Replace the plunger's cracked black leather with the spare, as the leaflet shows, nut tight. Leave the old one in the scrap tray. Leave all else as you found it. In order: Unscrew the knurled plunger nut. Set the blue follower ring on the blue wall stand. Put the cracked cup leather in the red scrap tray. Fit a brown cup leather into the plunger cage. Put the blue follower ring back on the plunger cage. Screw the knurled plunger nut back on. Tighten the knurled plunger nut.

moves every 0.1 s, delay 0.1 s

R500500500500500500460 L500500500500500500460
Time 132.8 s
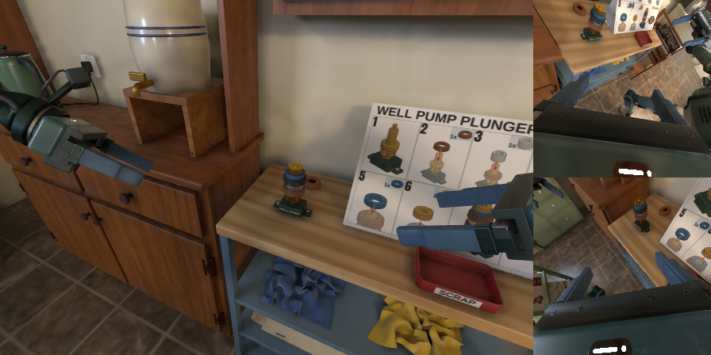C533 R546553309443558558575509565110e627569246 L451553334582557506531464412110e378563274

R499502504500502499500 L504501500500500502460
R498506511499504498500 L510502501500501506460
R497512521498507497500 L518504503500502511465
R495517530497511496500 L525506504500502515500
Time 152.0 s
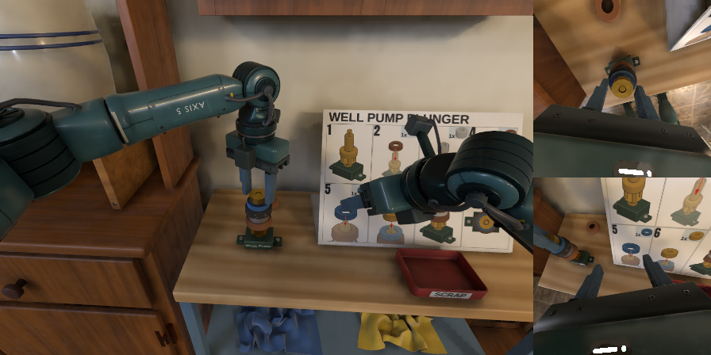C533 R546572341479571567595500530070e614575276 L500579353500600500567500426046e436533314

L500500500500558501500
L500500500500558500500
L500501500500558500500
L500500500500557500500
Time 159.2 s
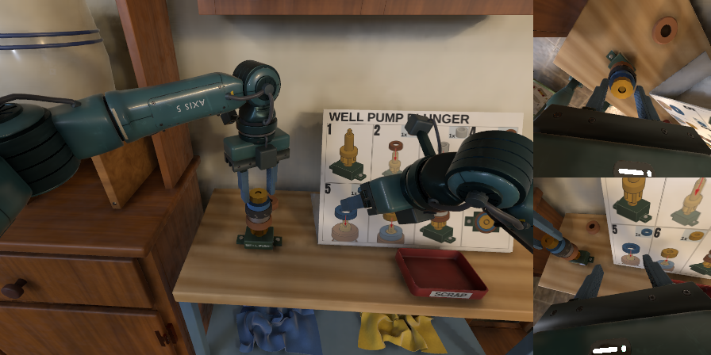C533 R546572341479571567595500530070e614575276 L500578353500600500593500537046e436532314

L500500500500555500500
L500500500500555500500
L500500500500555500500
L500500500500555500500
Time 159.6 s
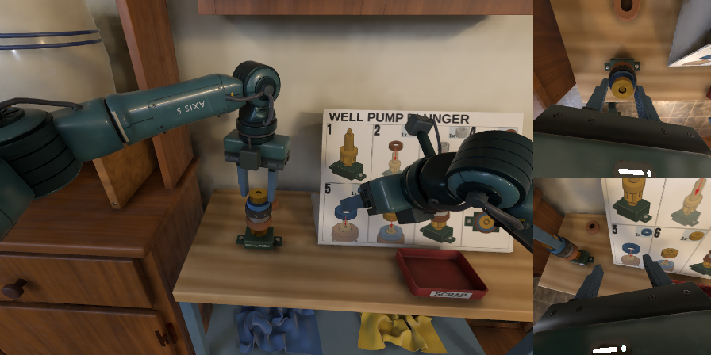C533 R546572341479571567595500530070e614575276 L500579353500600500591500459046e436533314

L499500500500555500500
L500500500500555501500
L500500500500555501500
L501500500500555500500
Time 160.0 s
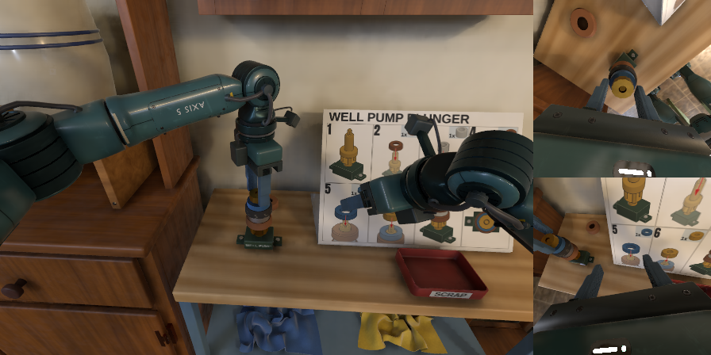C533 R546572341479571567595500530070e614575276 L499578353500600500533500406046e436534314

L500500500500555500500
L500500500500555500500
L500500500499555500500
L500500500499555500500
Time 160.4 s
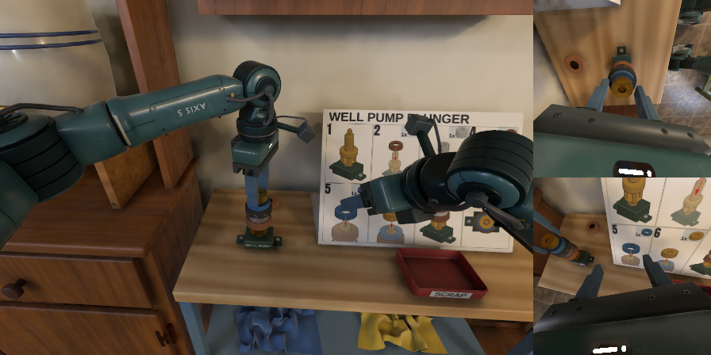C533 R546572341479571567595500530070e614575276 L500578353500600500456500410046e436535314

L500501500500555500500
L500501500500551500500
L499500500500533500500
hold
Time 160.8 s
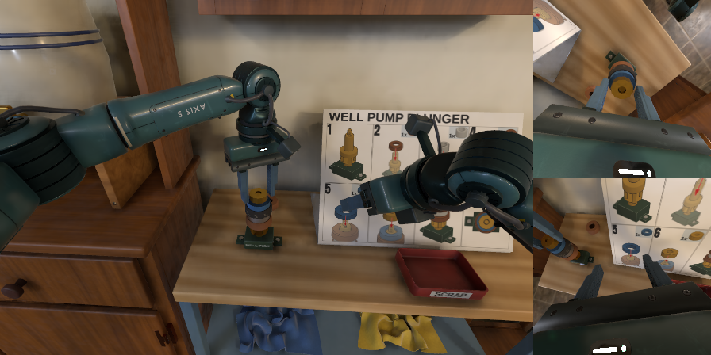C533 R546572341479571567595500530070e614575276 L500579353500600500403500474046e436535314

L500500500
hold
L500500500500500500460
L500500500500500500460
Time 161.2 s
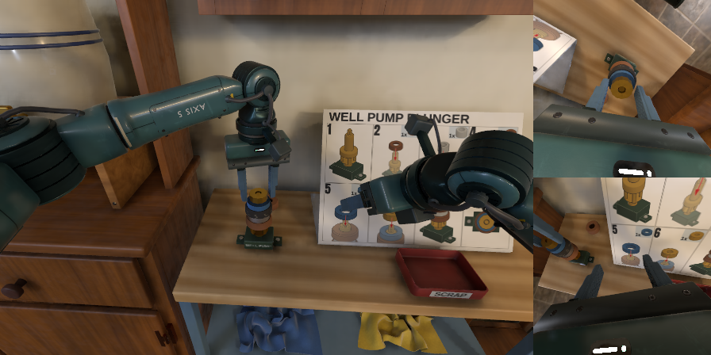C533 R546572341479571567595500530070e614575276 L500579353500600500402500479044e436535314

L500500500500500500460
L500500500500500501464
L499500500500497500500
L499500500500483500500
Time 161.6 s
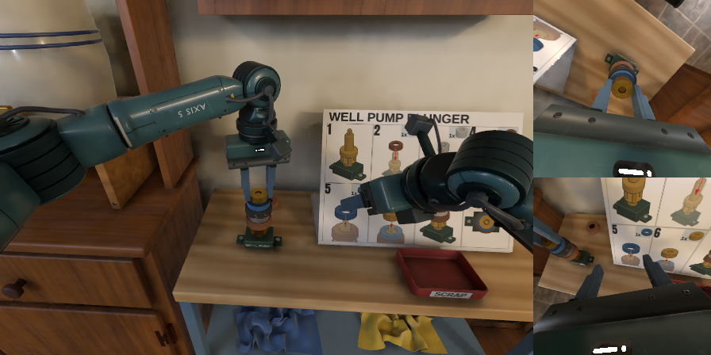C533 R546572341479571567595500530070e614575276 L500579353500600500403500477035e436535314

L499499500500467500500
L500499500500455500500
L500499500500448500500
L500499500500445500500
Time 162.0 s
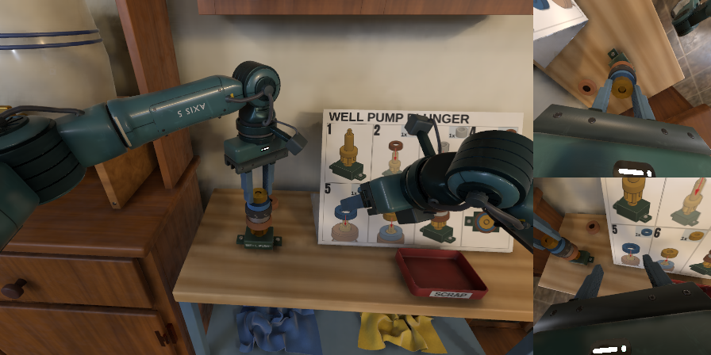C533 R546572341479571567595500530070e614575276 L500579353500600500432500427035e436535314

L500499500500444500500
L500499500500444500500e499494499
L500498500500445500500
L500498500500445500500
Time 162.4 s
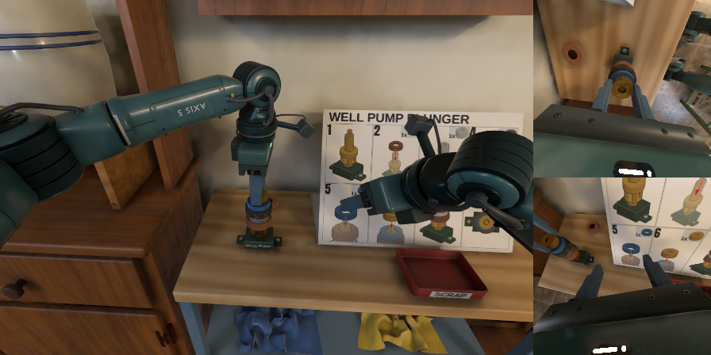C533 R546572341479571567595500530070e614575276 L500579353500600500496500400035e436534314

L500498500500445500500
L500498500500445500500
L500498500500444500500
L500497500501444500500
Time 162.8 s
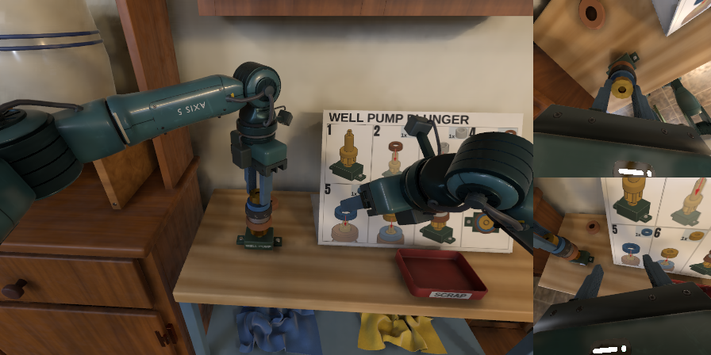C533 R546572341479571567595500530070e614575276 L500579353500600500576500435035e436533314

L500497500501445500500
L500497500500445500500
L500497501500445500500
L500497501501445500500
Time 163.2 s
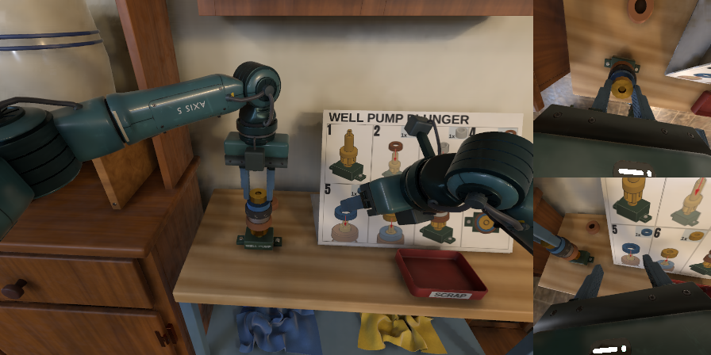C533 R546572341479571567595500530070e614575276 L500579353500600499600500510035e436532314

L499497501501445500500
L499496500501444500500
L499496500501445500500
L499496500501445500500
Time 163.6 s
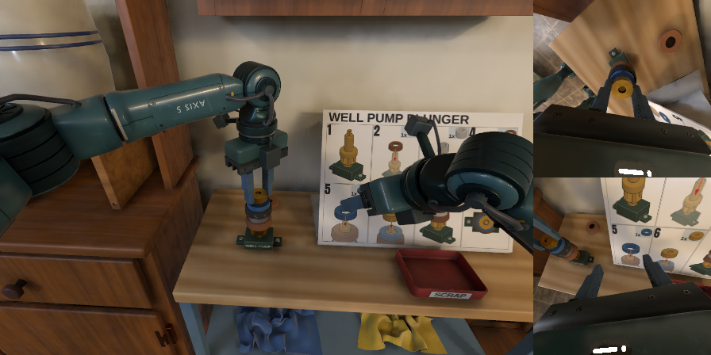C533 R546572341479571567595500530070e614575276 L500579353500600500570500572035e436532313

L499496500500445500500
L499496500501444500500
L499496500501448500500
L499498500500467500500
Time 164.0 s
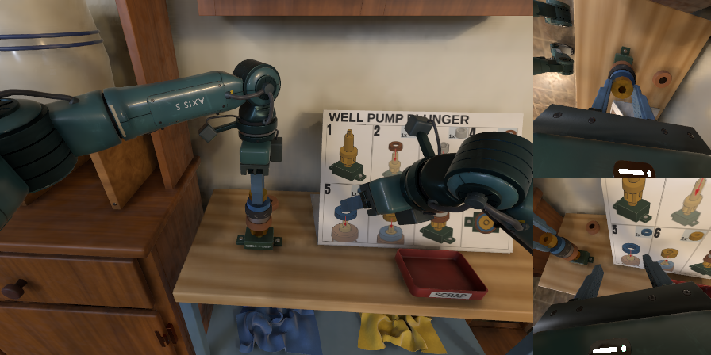C533 R546572341479571567595500530070e614575276 L500578353500600501489499599035e436530313

hold
hold
hold
R500500500500500500503 L500498500
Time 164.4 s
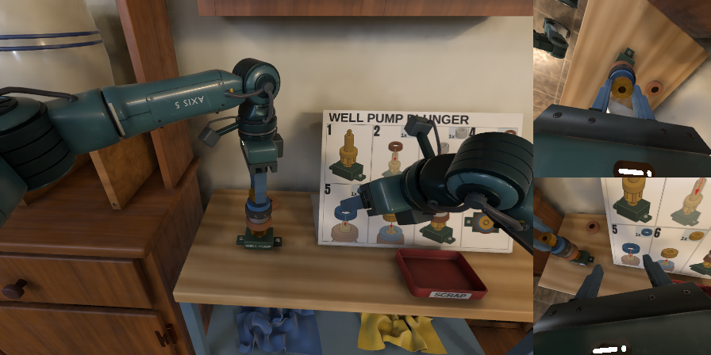C533 R546572341479571567595500530070e614575276 L500578353500600500478500598035e436530313

L500496500
L500493500
L500492500
L500491499
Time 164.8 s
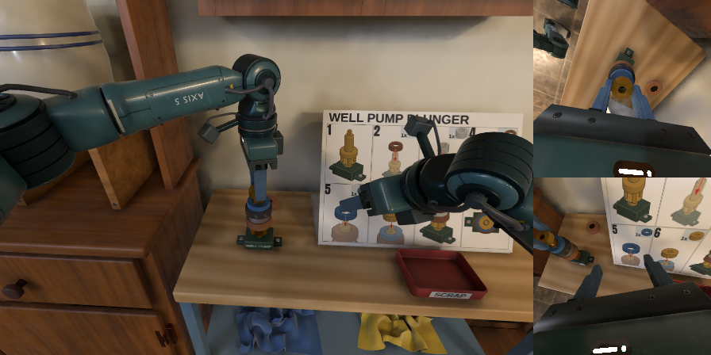C533 R546572341478571567595500530073e614575276 L499575353500600500478500598035e436529313

R499500500 L499490499
R492498502500498500500 L492489496504503500500e488490496
R482497505500495500500 L484490492509506500500
R470495508500492500500 L474499486513509499500
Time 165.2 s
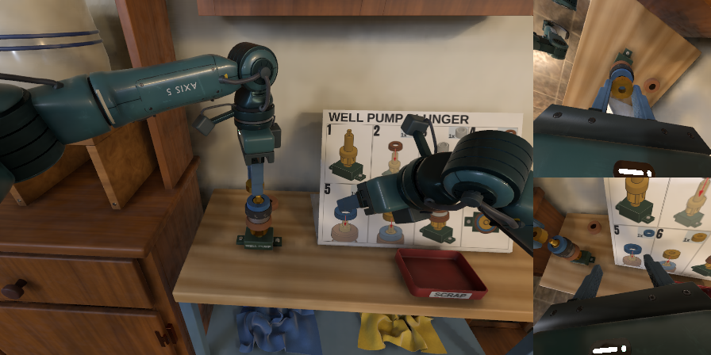C533 R542572342476571567594500533073e612575278 L496571351500600507482494598035e431525311

R462493511500489500500 L468508482514511499500
R455492512499487500500 L465515480514511499500
R453491513499486500500 L466517481514511500500
R452491513500486500500 L469523483515512500500
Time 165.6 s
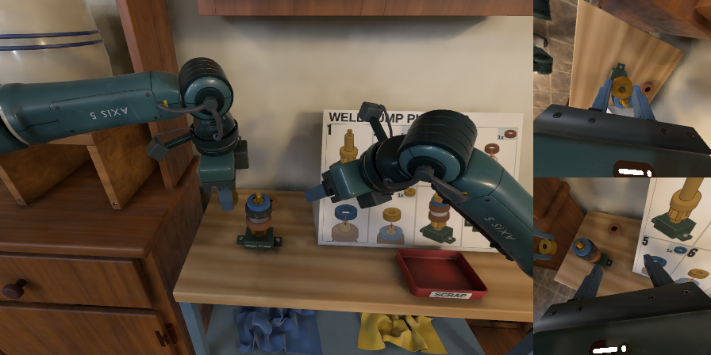C533 R527569346467571562588500547073e604574286 L484575345504597525496475597035e414527306

R452491513500486500500 L474529486515512500500
R452491513500486500500 L481534490514511500500
R454493512500487500500 L488535494512510500500
R464503509500489500500 L495530497510508500500
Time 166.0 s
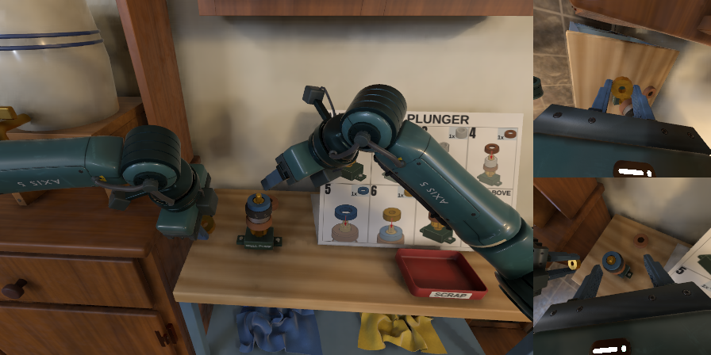C533 R507565352455572553577500564073e590570297 L474588340510589544511455589035e397534297

R476513506500491500500 L499522499508506499500e493510494
R490516503500494501500 L501511500e496504497
R497512501 L500503500501501500500
R500507500
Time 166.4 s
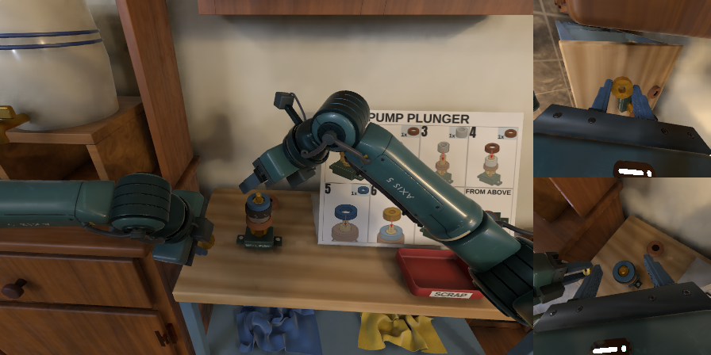C533 R498570354449572548569500573073e583571299 L473596339514585551517447583035e393539294

R500505499
hold
R501501500
hold
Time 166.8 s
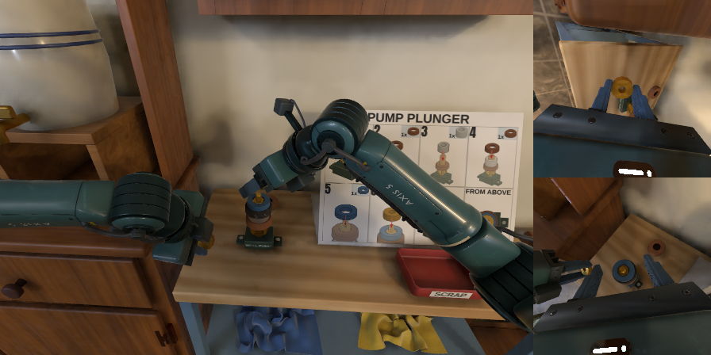C533 R498571354449572548569500572073e583572299 L473596339514585551517447583035e393539294

R500500500
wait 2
R499502500500500500488
R497504501
R496507501
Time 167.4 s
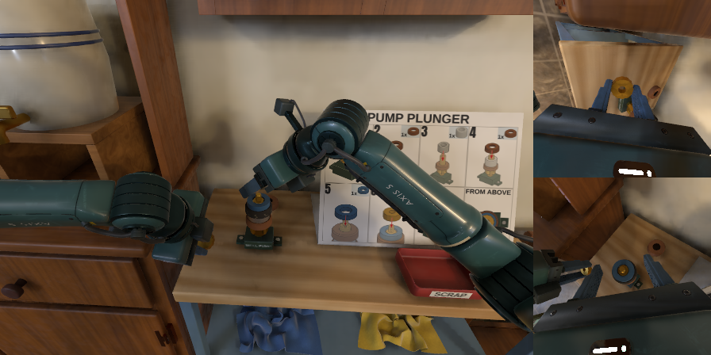C533 R498572354449572548569500572068e583572298 L473596339514585551517447583035e393539294

R496509500
R498514500
R499517500
R500515500
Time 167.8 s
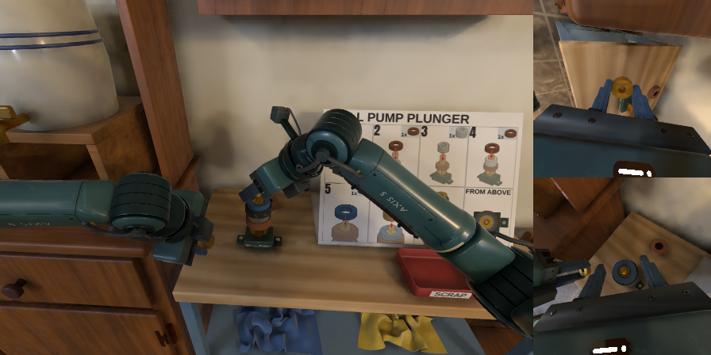C533 R497577354449572548569500572061e583575297 L473596339514585551517447583035e393539294

R500509500
R500504500
hold
hold
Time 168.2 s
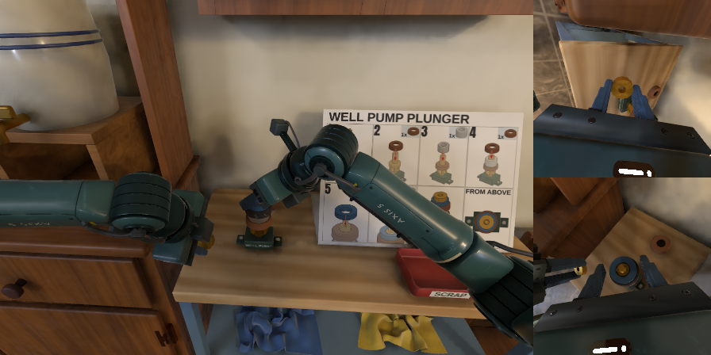C533 R496580354449572548569500572061e583576297 L473596339514585551517448583035e393539294

hold
R500500500500500499460
R500500500500500499460
R500500500500500500460
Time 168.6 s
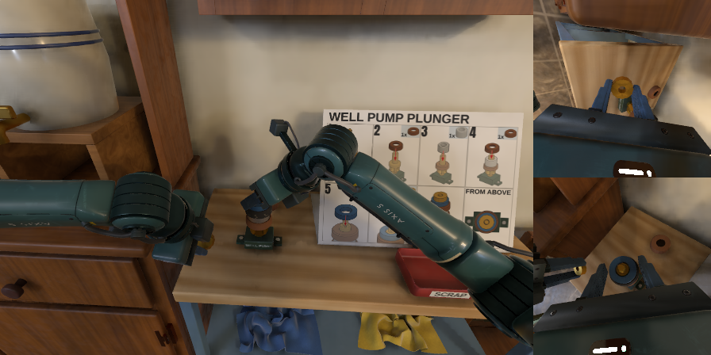C533 R496580354450572548569500572050e583576297 L473596339514585551517448583035e393539294

R500500500500500500460
R500500500500500500490
R500500500500500500490
R500500500500500500490
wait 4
R500498500
R500495500
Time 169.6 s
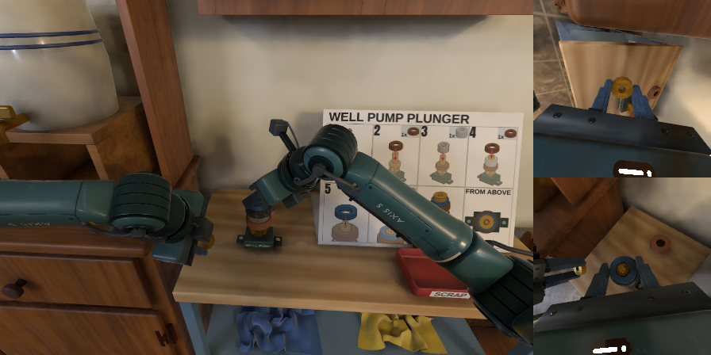C533 R497580354450572548569500572046e583576297 L473596339514585551517448583035e393539294

R500491500
R500488500
R500484500
R502481498
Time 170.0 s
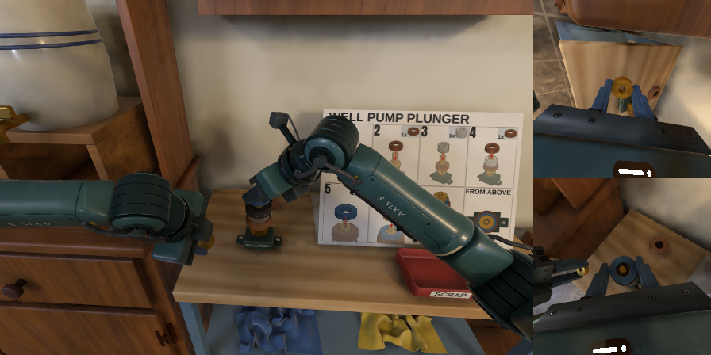C533 R497575354450572548569500572046e582573298 L473596339514585551517448583035e393539294

R509479490500499501500
R519482481500498500500
R527498474500498500500
R530519471500498500500
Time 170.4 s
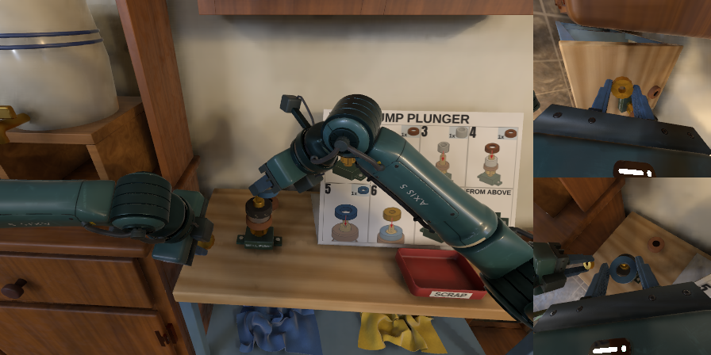C533 R503569347449572547568500574046e589572296 L473596339514585551517447583035e393539294

R529536472500497500500e534528468
R524544477500497500500
R515550485500497500500
R508552491499497499500
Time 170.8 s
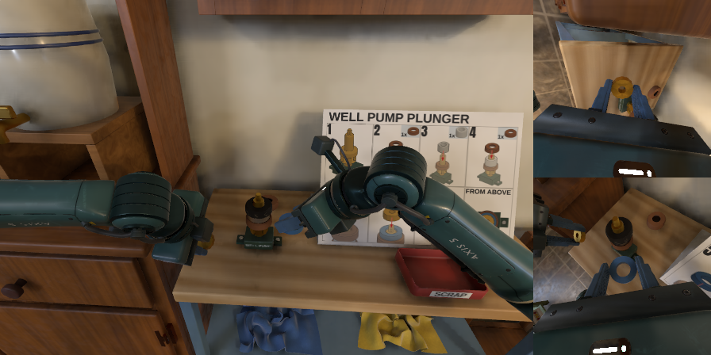C533 R513584338447571546565500576046e599580286 L473596339514585551517448583035e393539294

R503548496
R501540499500498500500
R500530500
R500522500
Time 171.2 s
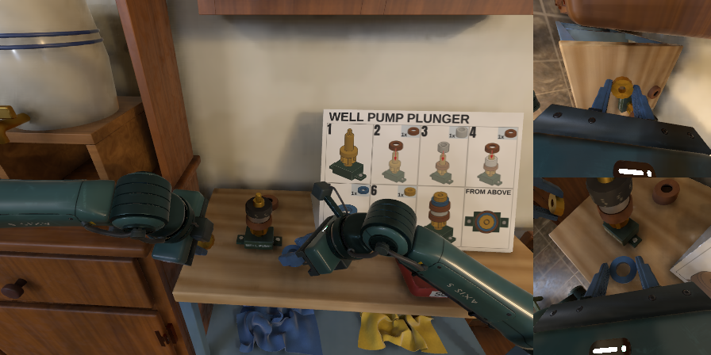C533 R514604337446572543562500578046e604589275 L473596339514585551517448583035e393539294

R500513500
R500508499
hold
hold
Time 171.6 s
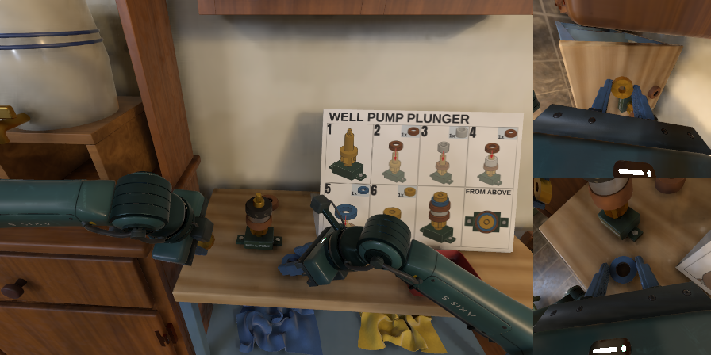C533 R514608337445572544562500578046e604591273 L473596339514585551517447583035e393539294

hold
R500501500500500500530
hold
hold
R500499500
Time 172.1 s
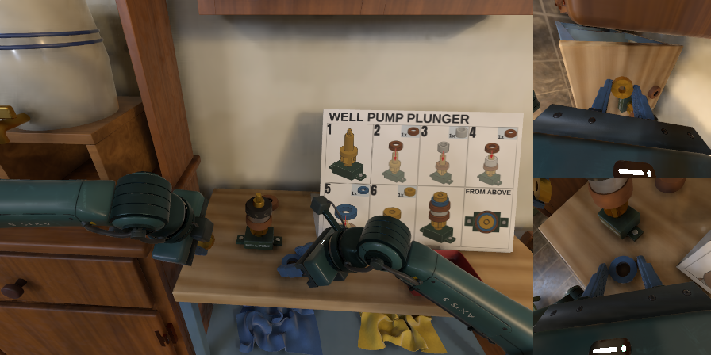C533 R514608337445572544562500578061e604591273 L473596339514585551517448583035e393539294

hold
hold
hold
R500498500
R500495500
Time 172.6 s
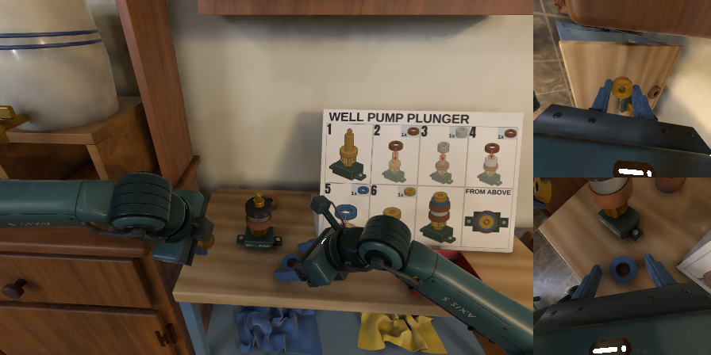C533 R514608337445572544562500578076e604591273 L473596339514585551517448583035e393539294

R500490500
R500484501
R499472502500502499500
R496462504499504499500
